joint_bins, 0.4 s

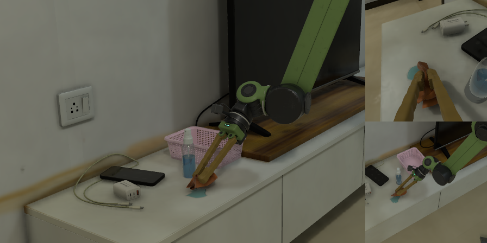R joints -56 78 158 47 74 104, 346 791 34, -44 63 -64, 82 58 0, 3. Torso joints 67. Camera -997 946 563, 96 -8 -27, -10 -99 -4

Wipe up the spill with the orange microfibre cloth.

124 129 140 127 125 131 0 128
